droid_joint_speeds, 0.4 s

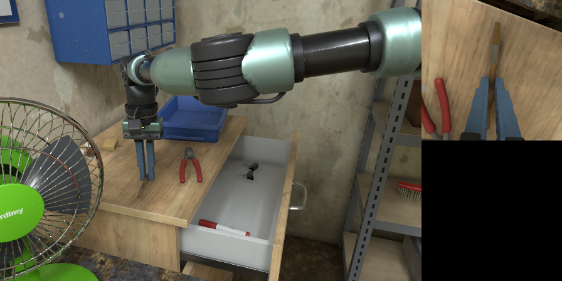R joints -21 81 97 65 -84 -80 32, 576 -107 172, 0 0 -100, 97 23 0, 8. Torso joints 557. Camera 247 468 558, 27 -87 -42, -96 -30 1

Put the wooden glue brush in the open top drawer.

[-0.07, 0.28, -0.12, 0.44, -0.18, -0.23, -0.26, 1.00, -0.002]
